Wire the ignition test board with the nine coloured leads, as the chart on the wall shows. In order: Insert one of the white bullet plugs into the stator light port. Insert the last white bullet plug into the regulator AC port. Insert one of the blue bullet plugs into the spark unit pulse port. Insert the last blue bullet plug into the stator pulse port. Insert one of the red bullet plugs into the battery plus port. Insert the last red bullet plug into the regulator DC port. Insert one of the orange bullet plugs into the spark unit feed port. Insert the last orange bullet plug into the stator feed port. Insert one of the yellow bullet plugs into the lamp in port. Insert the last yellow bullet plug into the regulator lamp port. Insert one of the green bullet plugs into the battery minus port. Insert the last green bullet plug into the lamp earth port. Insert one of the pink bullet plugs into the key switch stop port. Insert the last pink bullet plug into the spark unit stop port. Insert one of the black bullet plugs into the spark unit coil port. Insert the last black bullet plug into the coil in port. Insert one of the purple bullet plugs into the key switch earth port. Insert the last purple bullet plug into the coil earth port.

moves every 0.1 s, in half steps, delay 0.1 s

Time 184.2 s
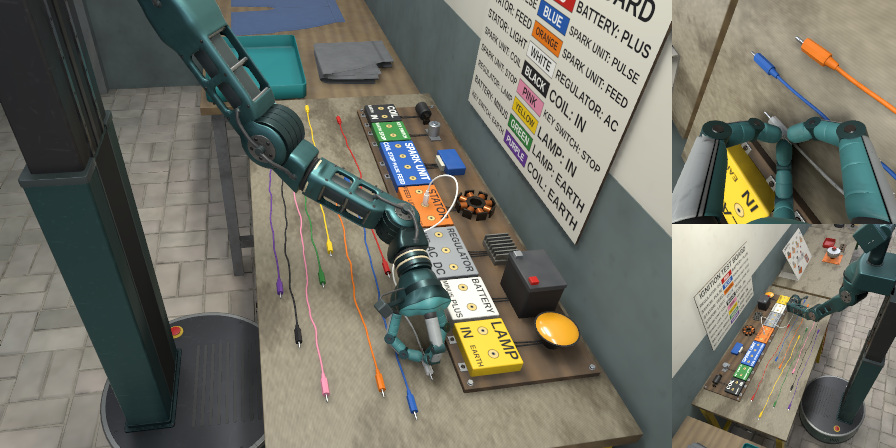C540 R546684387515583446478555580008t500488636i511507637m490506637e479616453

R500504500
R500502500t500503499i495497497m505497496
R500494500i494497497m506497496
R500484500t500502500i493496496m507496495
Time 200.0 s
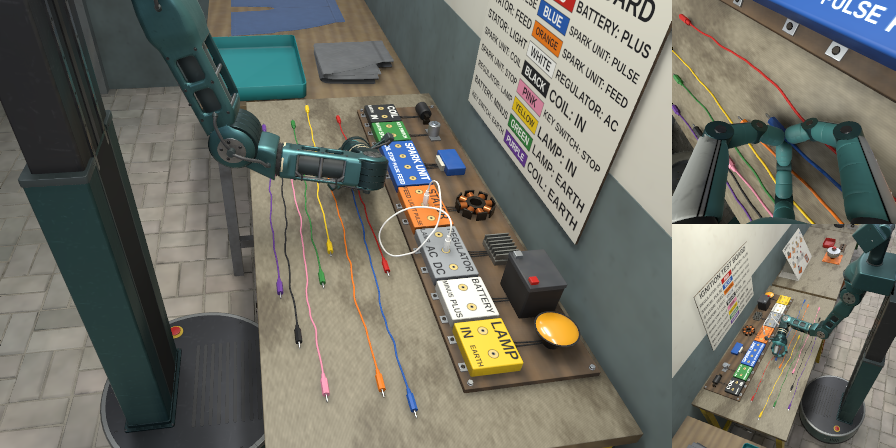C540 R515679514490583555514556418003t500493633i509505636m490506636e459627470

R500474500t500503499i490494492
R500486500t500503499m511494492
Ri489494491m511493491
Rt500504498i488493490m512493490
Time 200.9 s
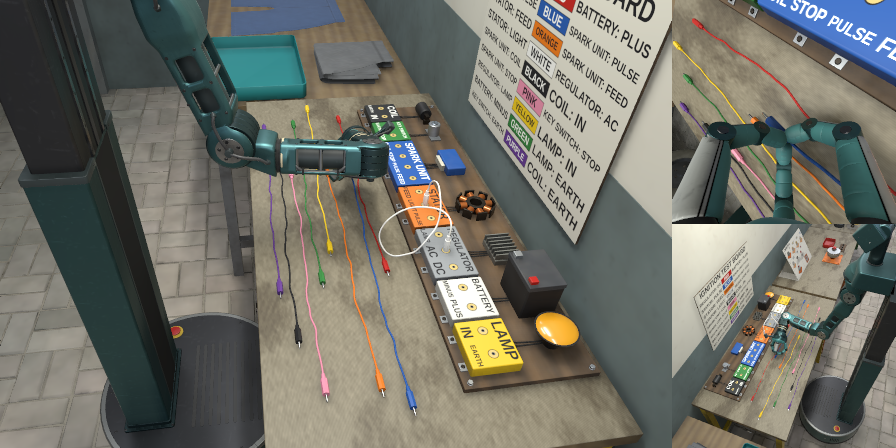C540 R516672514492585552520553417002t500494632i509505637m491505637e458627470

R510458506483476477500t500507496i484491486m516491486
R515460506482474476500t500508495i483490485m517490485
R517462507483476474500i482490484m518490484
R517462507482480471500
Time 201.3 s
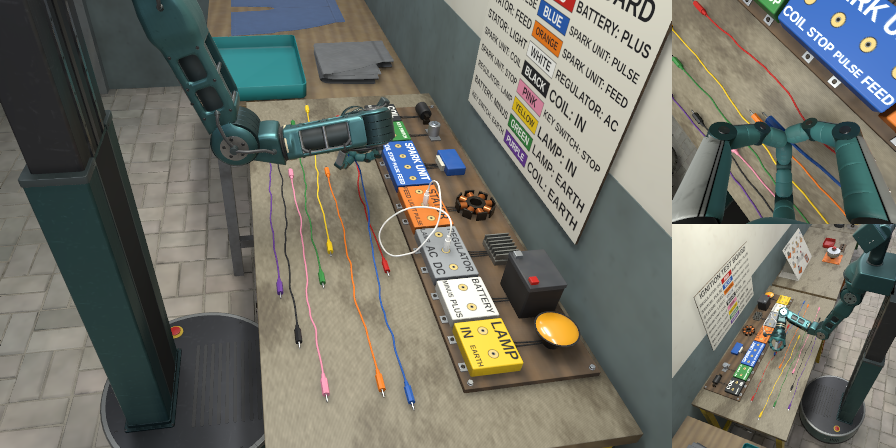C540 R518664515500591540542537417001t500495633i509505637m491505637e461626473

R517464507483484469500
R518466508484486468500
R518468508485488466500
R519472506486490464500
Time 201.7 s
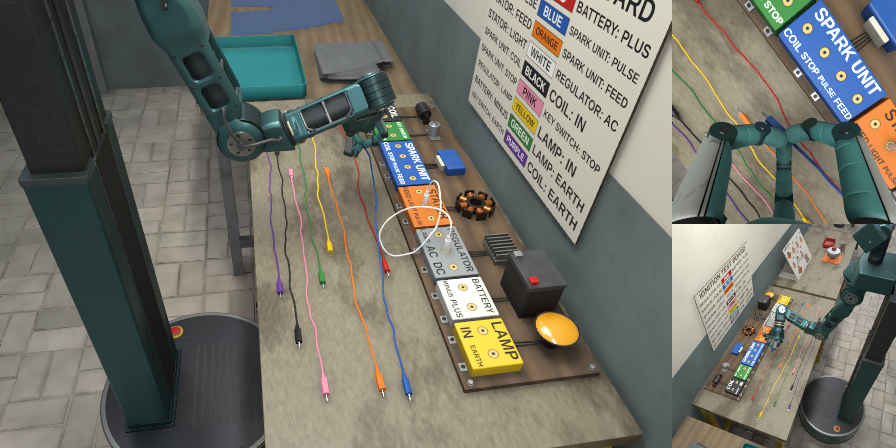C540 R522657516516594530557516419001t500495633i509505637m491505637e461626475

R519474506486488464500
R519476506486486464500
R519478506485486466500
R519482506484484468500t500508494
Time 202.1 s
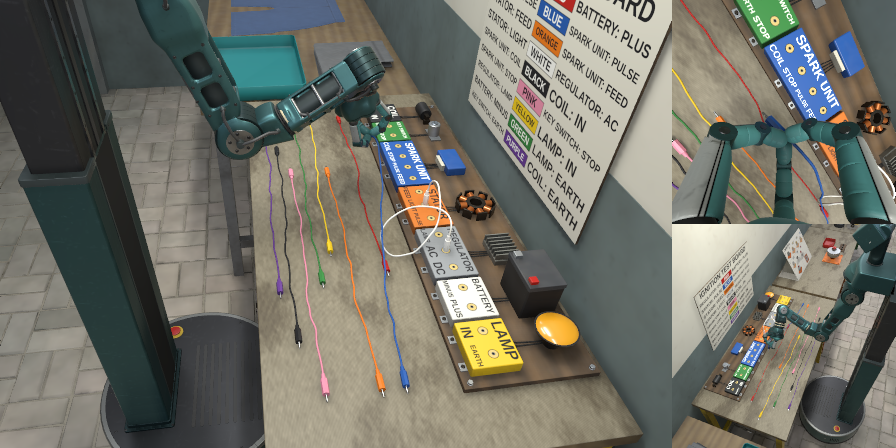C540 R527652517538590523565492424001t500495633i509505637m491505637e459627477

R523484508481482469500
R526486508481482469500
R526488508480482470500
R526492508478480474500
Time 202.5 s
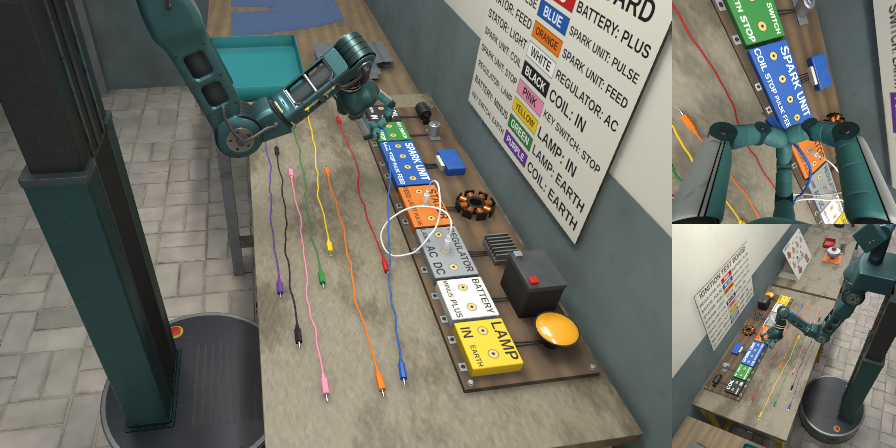C540 R532648519555582517569468435001t500495633i509505637m491505637e458627479

R527496509474478476500
R528500507473478478500
R528506507474478481500
R530510508474476485500
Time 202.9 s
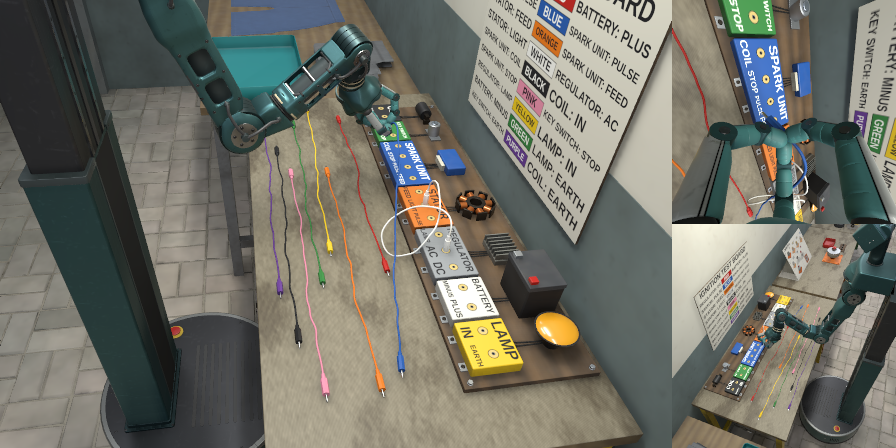C540 R538647520565575513570446454001t500495633i509505638m491505637e460626482

R530514508472474489500
R528520507471474490500
R527524506470474492500
R525528505470474492500
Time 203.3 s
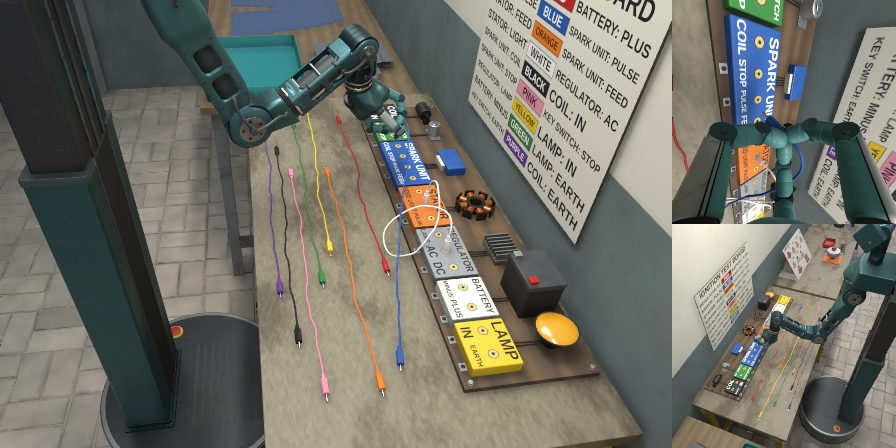C540 R544651521569571511572434479001t500495633i509505638m491505637e463624485

R524532507474476490500
R520536505478476483500
R519540504484480479500
R515546502489486482500
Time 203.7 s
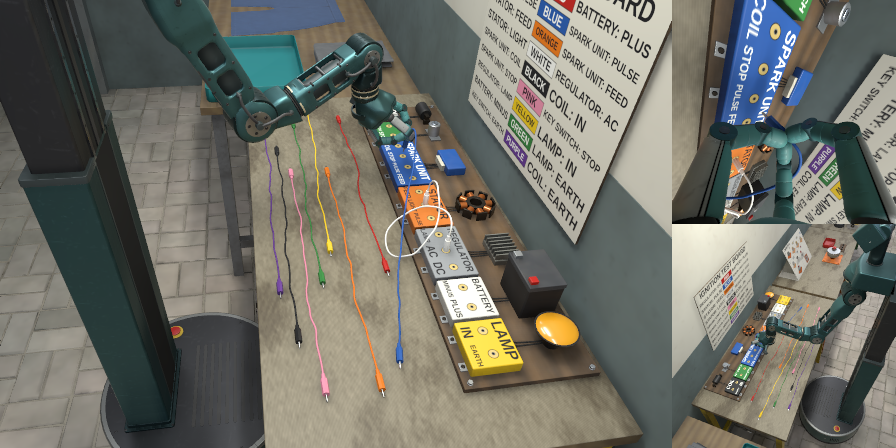C540 R550658522574566511566425504001t500495633i509505638m491505637e462624486

R513540501495492488500
hold
hold
hold
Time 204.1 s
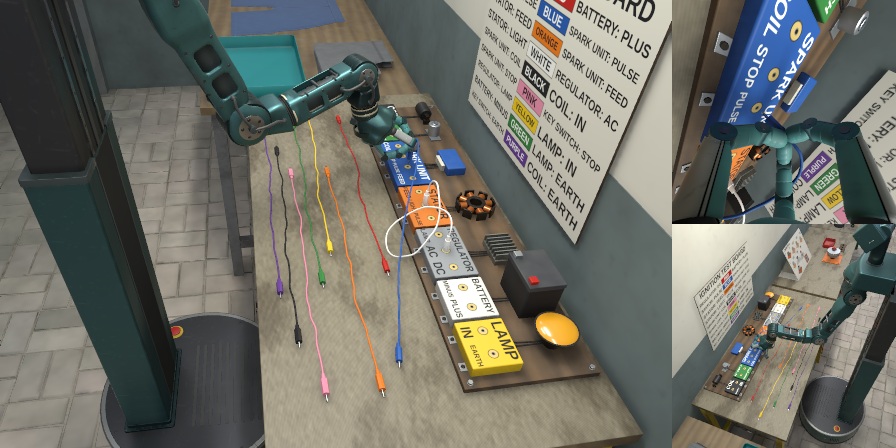C540 R552664523578561513561421510001t500495633i509505638m491505637e461625486

hold
hold
R497504501
R497506501
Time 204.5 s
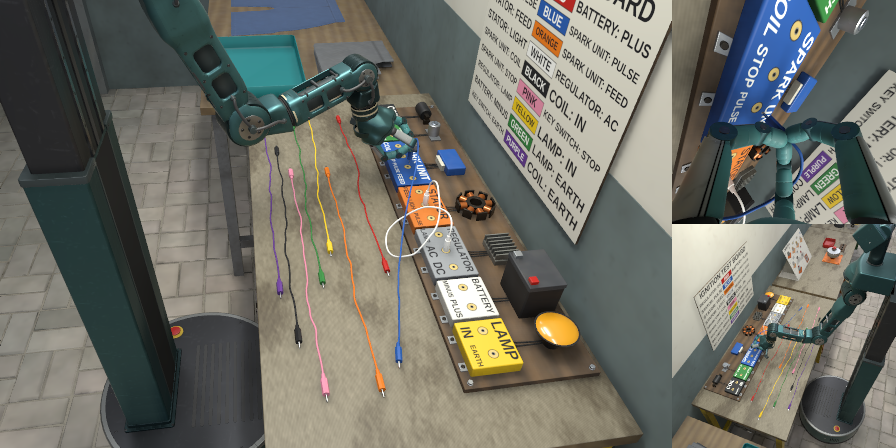C540 R552664523578561513561421510001t500495633i509505638m491505637e460625486

R498508499499500497500
R498508499
R498510499500500500500
R500510500
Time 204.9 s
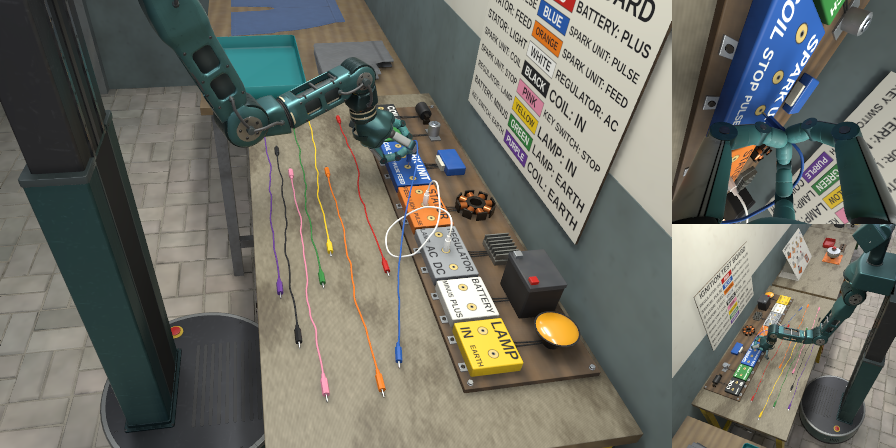C540 R551666523578561512560421510001t500495633i509505638m491505637e459626485

R500512500
R498512499499500502500
R498514499
R498516499
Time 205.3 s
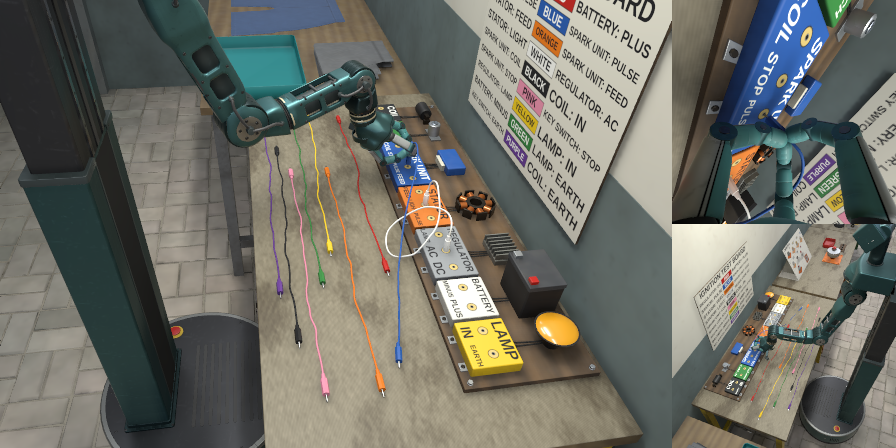C540 R551667523578561512560421510001t500495633i509505638m491505637e460625485

hold
R498510499
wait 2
R498512499
R497516498498500503500
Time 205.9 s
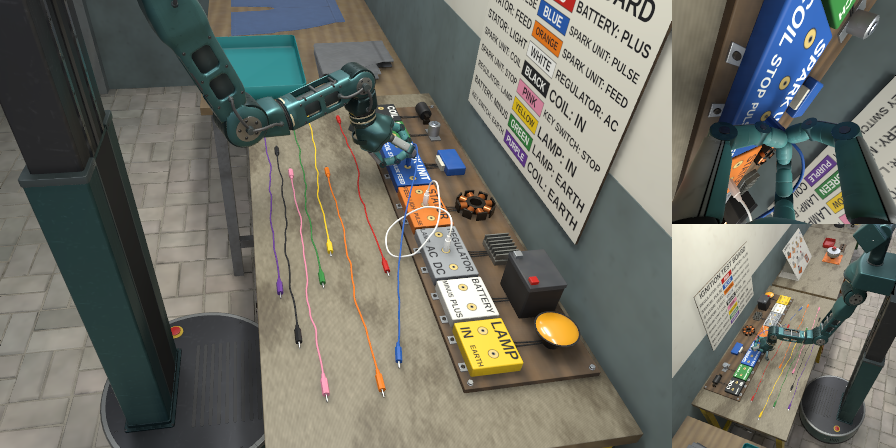C540 R551668523578561512560421510001t500495633i509505637m491505637e459625485

R495522497499500506500
R495526497
R495526497
R498518496498500503500
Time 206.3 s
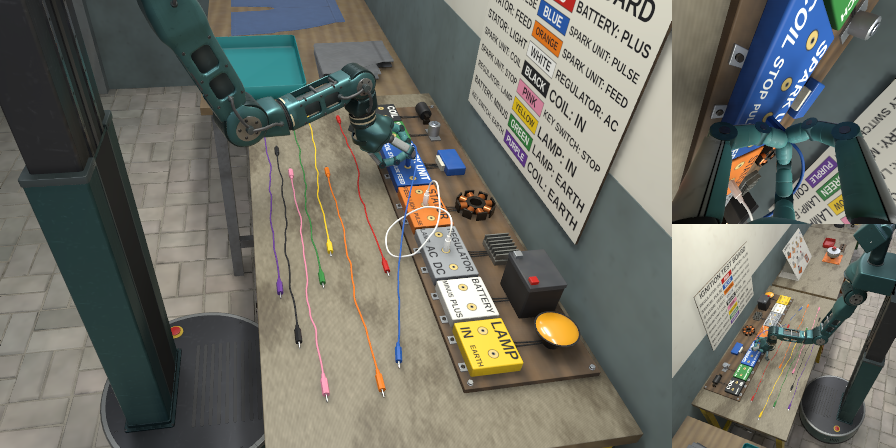C540 R551670523578562512561421510001t500495633i509505637m491505637e460625485

R499510497499500502500
R503502499499500497500
hold
hold
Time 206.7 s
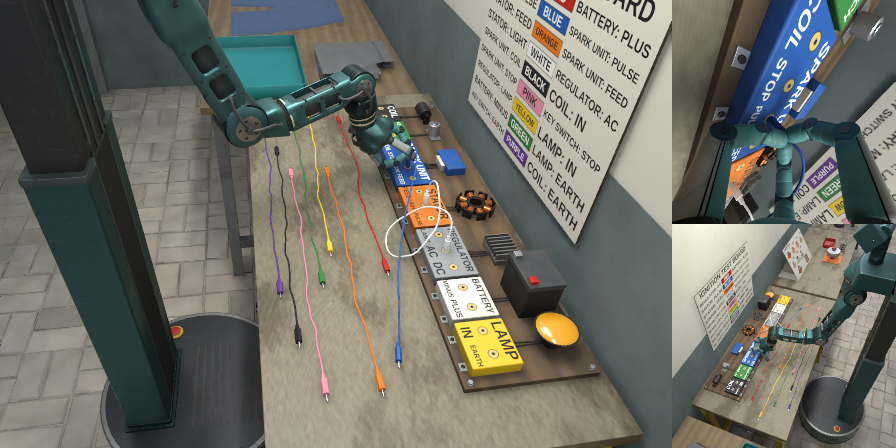C540 R551669523578561512560421510001t500495633i509505638m491505637e459626485

hold
Rt500508495
Rt500503497i487493488m513493488
Rt500493501i499499495m501499495
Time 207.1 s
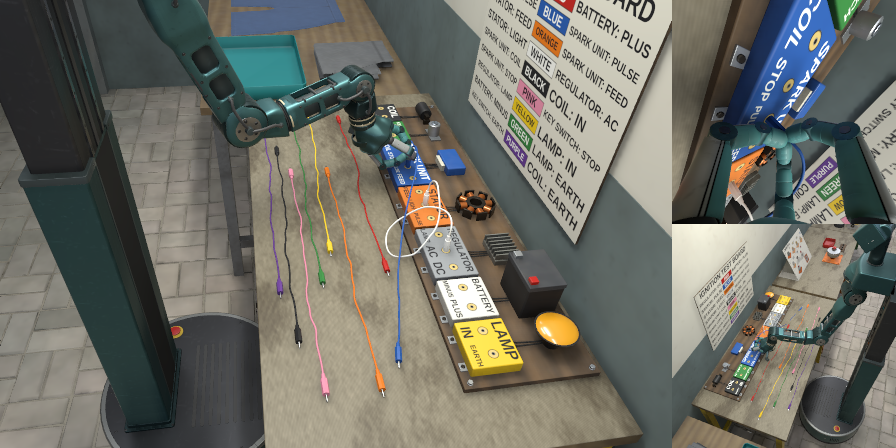C540 R551669523579561512560421510001t500495633i509505638m491505637e459626485

Rt500486504i507504499m493504499
R500500500t500486505i509505500m491505500
Rt500488504i509505501m491505501
Rt500491503i504502501m496502501
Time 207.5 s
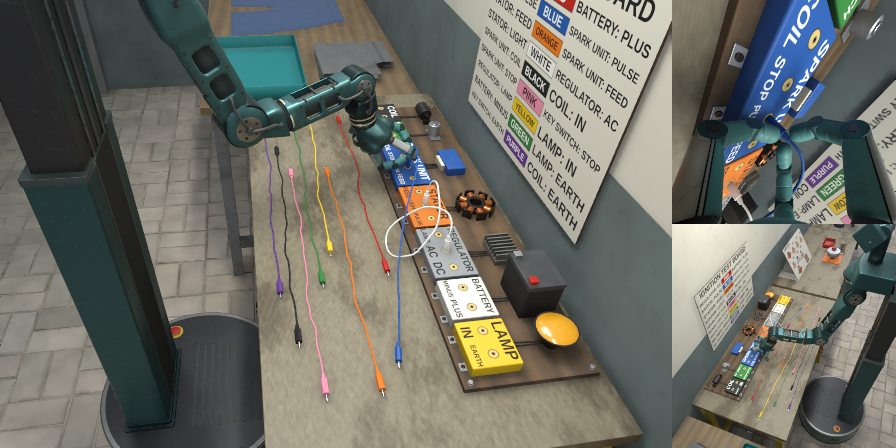C540 R551669523579561512560420510020t500484636i516510636m483510636e459626485

hold
R494502499t500493502
R477486492499498502500
R457466482496496502500t500493503
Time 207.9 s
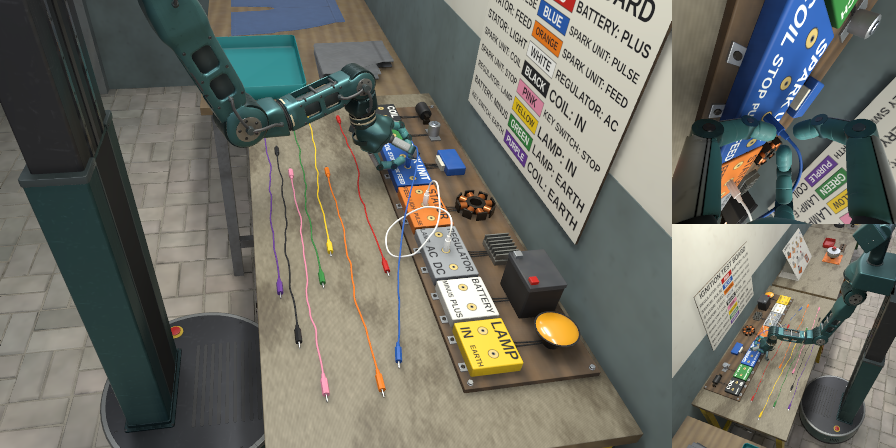C540 R550668522578561512561421510025t500478636i518510637m482510637e458626485

R452440463491490504500t500498502
R458426444485484503500t500503500
R475426423480478498500t500505499
R489440411479474493500
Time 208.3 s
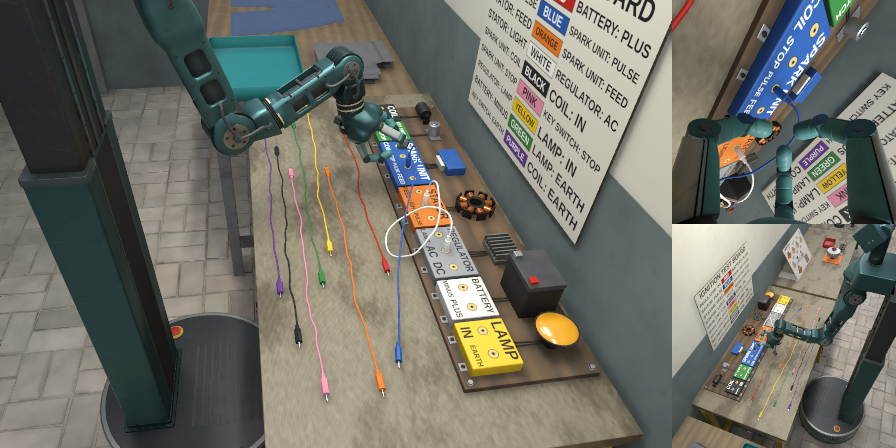C540 R541655512576564515560423524025t500478638i518510637m482510637e453628480

R497460404474472492500t500502499
R497476404470474492500
R495488407467476497500
R494494414467478502500
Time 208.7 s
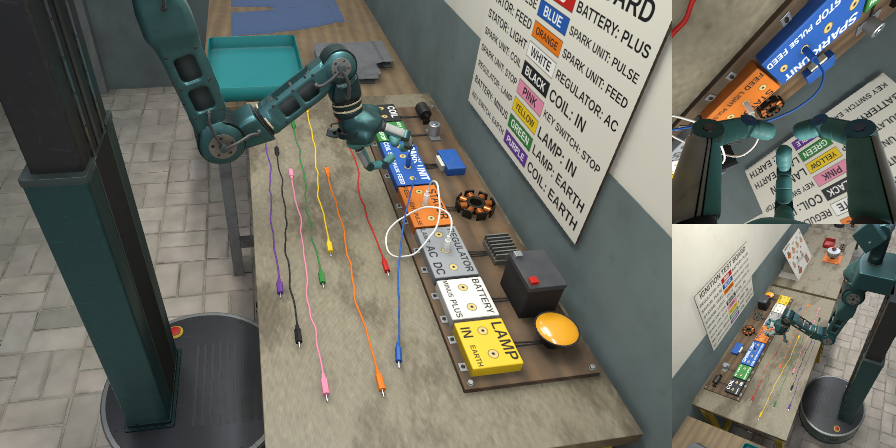C540 R540649492575564517550428549024t500480637i518510637m482510637e449629475

R496500422465480505500
R498504427466482508500
R500504431465484512500
R501502434464484514500
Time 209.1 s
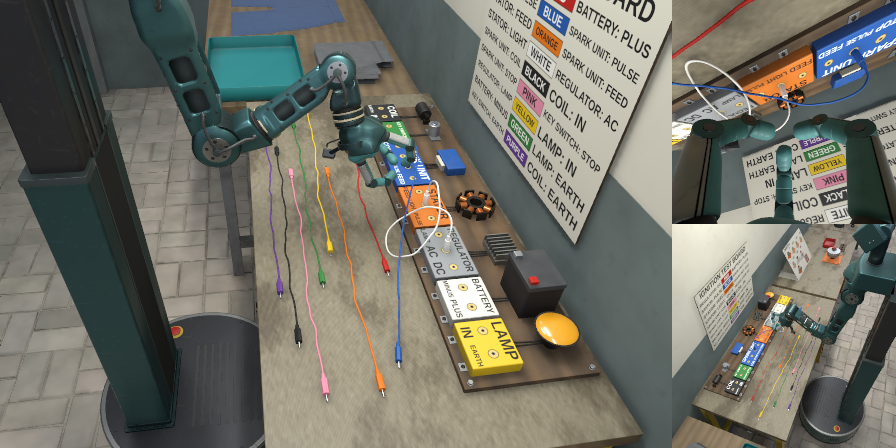C540 R540649477569571511545445571024t500480637i518510637m482510637e450629473

R499502437465486517500
R498502439466486520500
R499502442469488522500
R499504442470490524500
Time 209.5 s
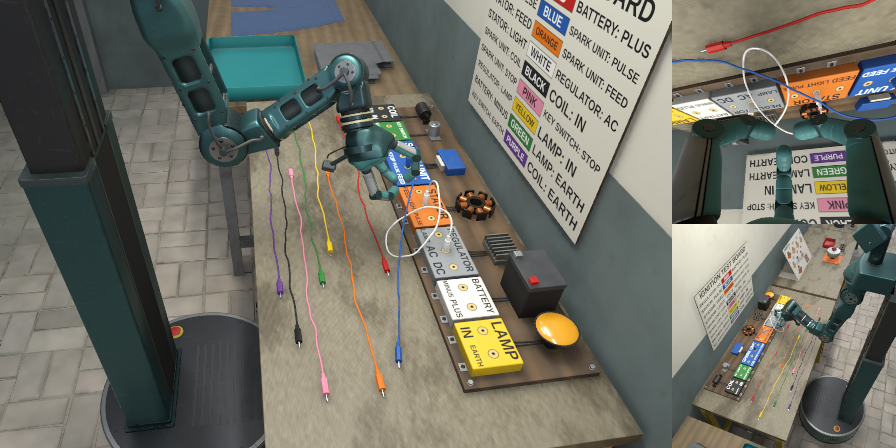C540 R539650464558581500542470585024t500480637i518510637m482510637e455628473

R500504440471492527500
R500502440472494528500
R501502438475496532500
R499502437477496533500
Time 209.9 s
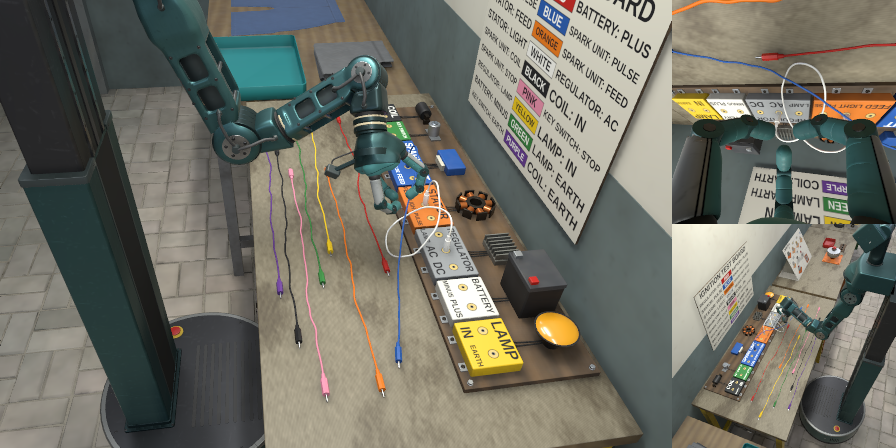C540 R538651451541590487541495591024t500480637i518510637m482510637e462626472

R499502433478498534500
R499504428480500535500
R500506419480502535500
R498508411480500535500
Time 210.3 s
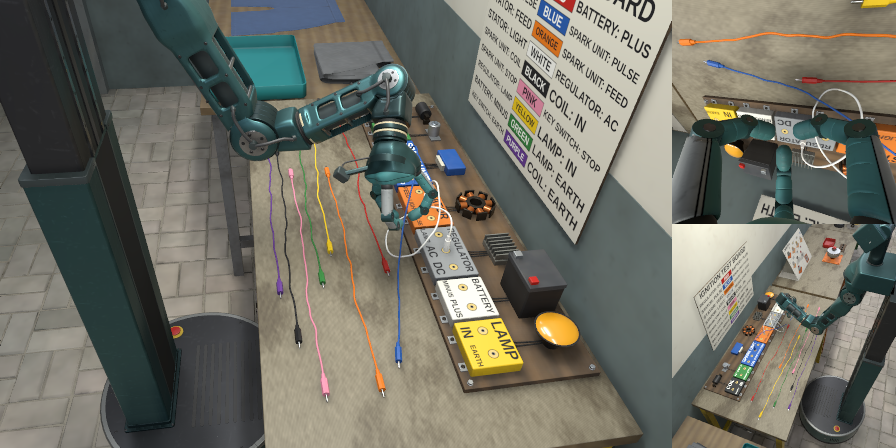C540 R537652436518595474539518590024t500480637i518510637m482510637e472622469

R495514407478494531500
R495520407475486527500
R495530412474480522500
R496538417473476519500
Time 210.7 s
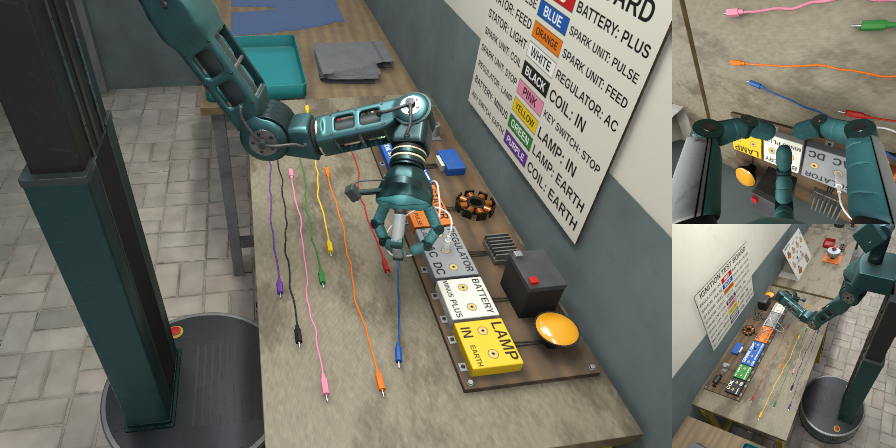C540 R536656416501591459526539588024t500480637i518510637m482510637e475620464

R497554425476476518500
R497568432478478518500
R497574448483484513500
R498566467490490506500
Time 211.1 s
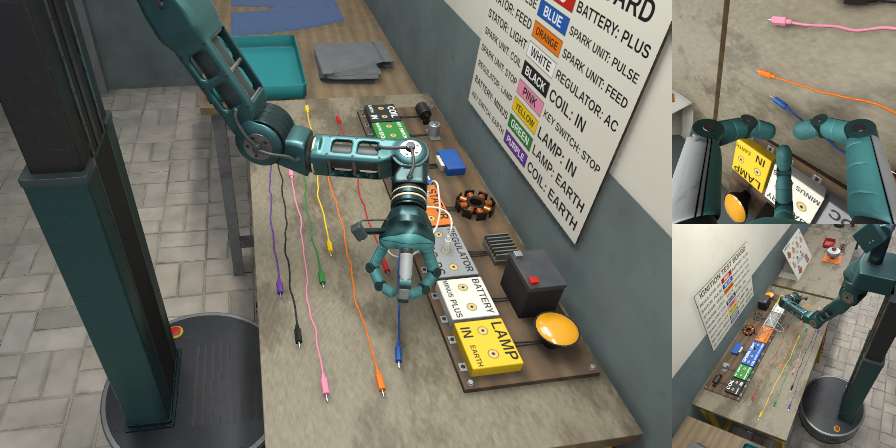C540 R535668402496584446507554584024t500480637i518510637m482510637e475620461

R500542484
R500516496498498499500
hold
hold
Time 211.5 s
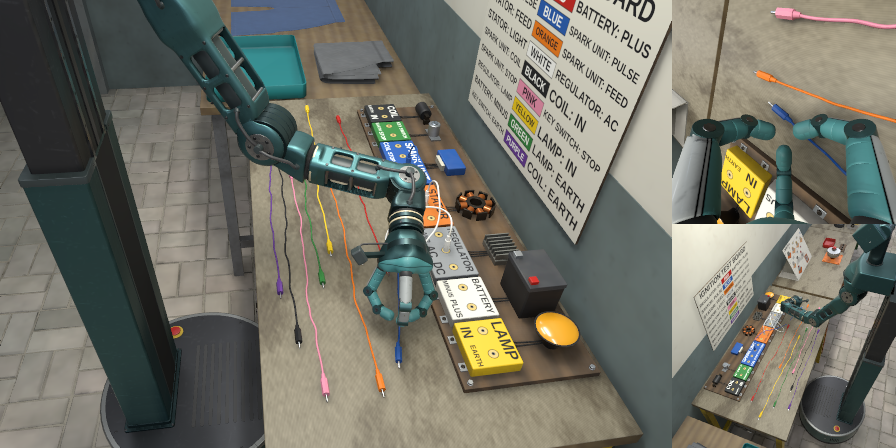C540 R535673400497583444504556583024t500480637i518510637m482510637e475619461

hold
hold
R500510491
R499520481
R499530474
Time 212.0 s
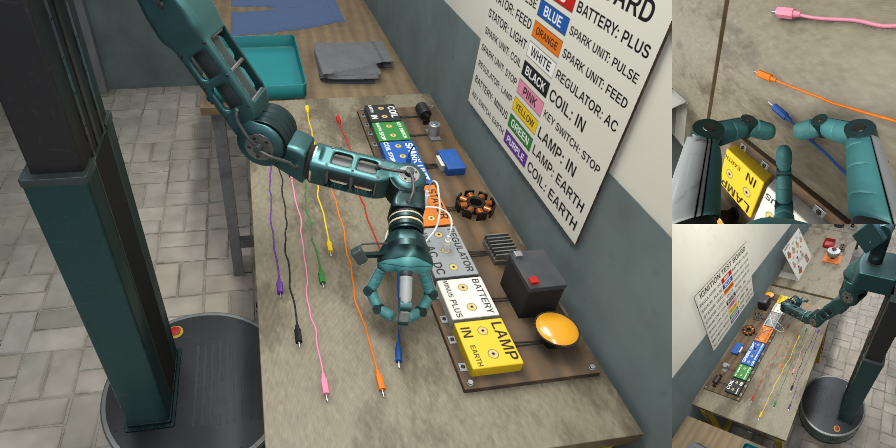C540 R535675398497583444504556583024t500480637i518510637m482510637e476619460

R499534474501498498500
R498534478
R499530486
R499524493
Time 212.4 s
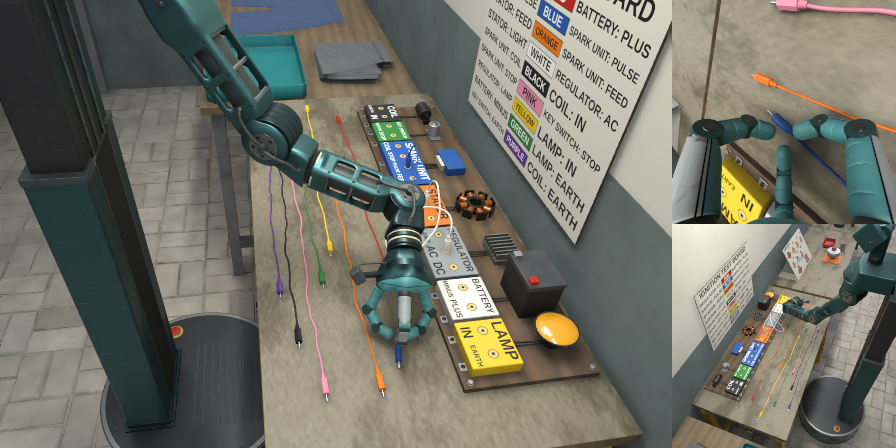C540 R535681394498583444504556583024t500480637i518510637m482510637e479616457

R500516496
R499510497
hold
Rt500505500i496498500m504497500
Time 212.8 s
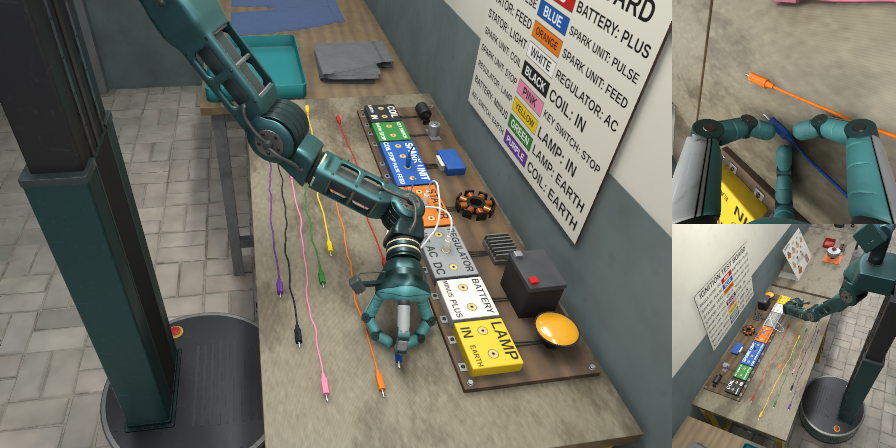C540 R535683393498583444504556583024t500480637i517510636m483510637e481615456

hold
Ri496498500m505497500
Rt500504500i496498500m504497500
Rt500504500i496498500m504497500
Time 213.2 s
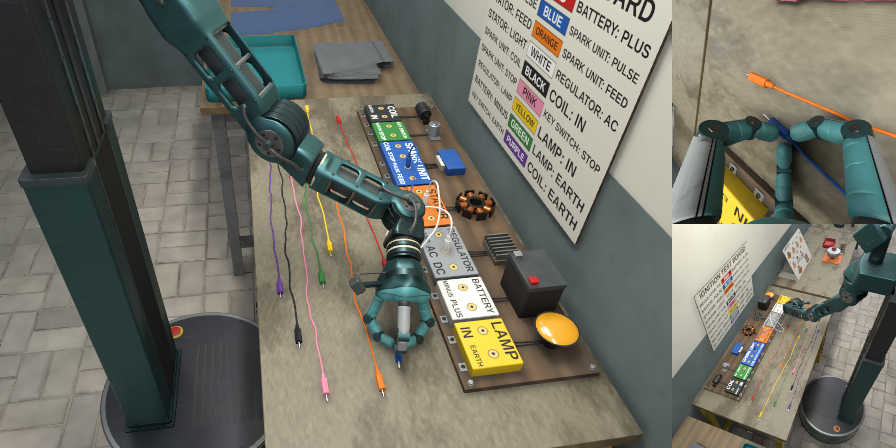C540 R535684393498583444504556583014t500485637i514508636m487508637e481615456

Rt500504500m504497500
Rt500499500i496498501m505497500
Rt500500499i499500500m502499499
R497506501t500503497i496497496m505497495
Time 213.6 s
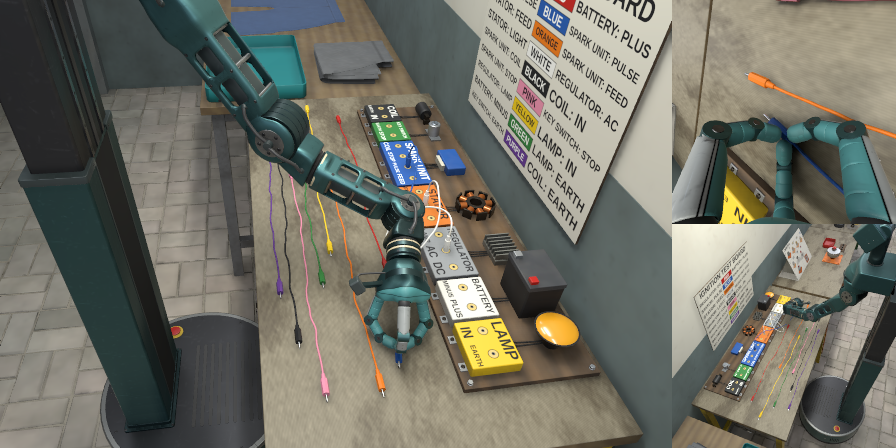C540 R535684393498583444504556583009t500487637i511506637m490506638e481615456

Ri496498496
R500500500t500504499i495497497m505497496
R500492500i494497496m506496495
R500482500t500503499i493496495m507496495
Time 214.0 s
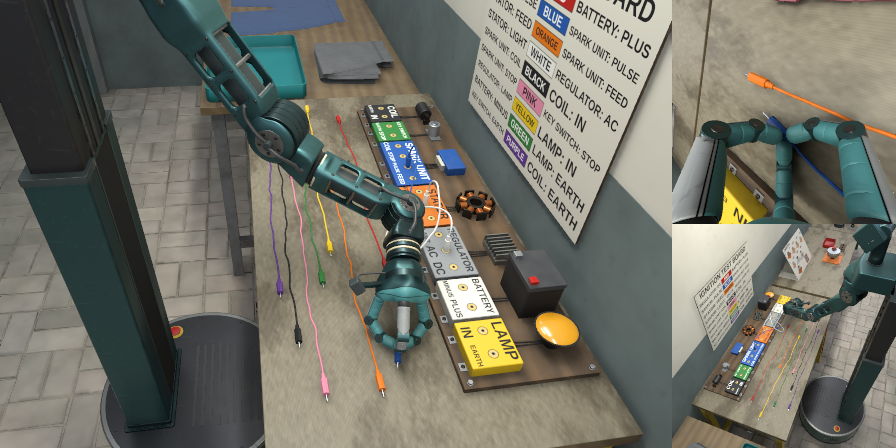C540 R535684393498583444504556583007t500489634i511506636m490506637e480615456

R500474500t500503499i492496494m508496494
R499470502i492496494m508495494
R499466502t500504498i491495494m509495493
R499472502t500505497i491495493
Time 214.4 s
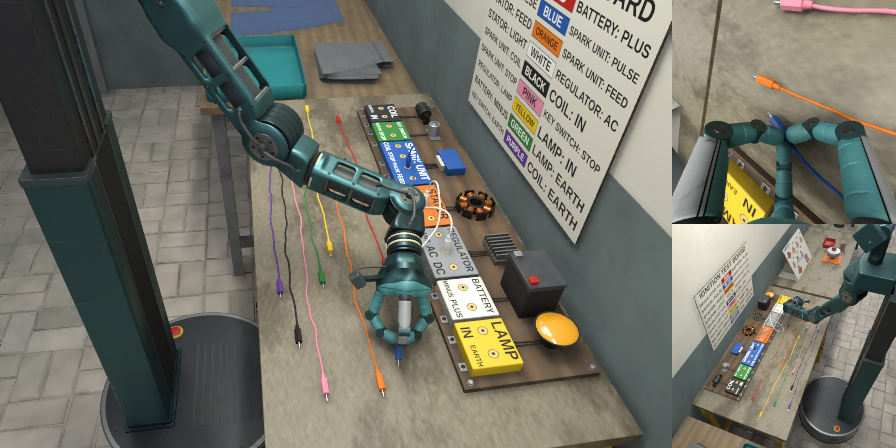C540 R535678393498583444504556583005t500491635i511506636m491505637e477618457

Ri490494492m510494492
Rt500504498i489494492m511494492
Rt500504498m512493491
Ri488493491
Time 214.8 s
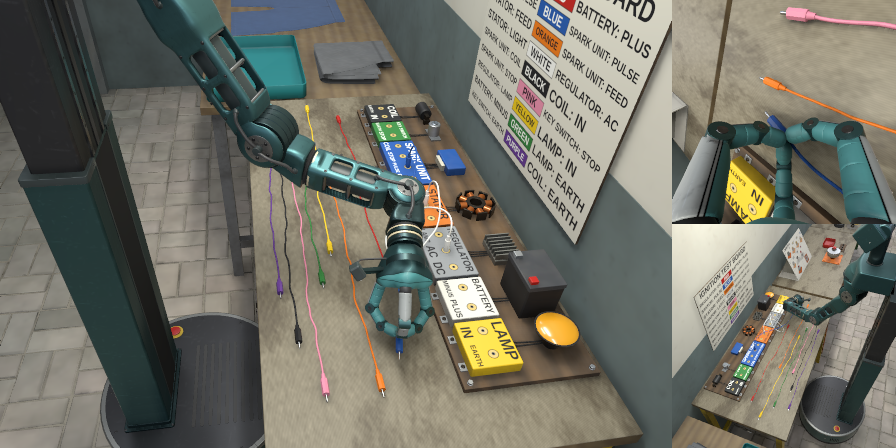C540 R535676393498583444504556583002t500494633i510506636m491505636e476618458

R497490501502500501500t500505497i487493490m513492489
R492472502505502499500i486492489m514492488
R482456508509504496500t500506497m515491488
R467448513515506495500t500506496i485491487m516491487
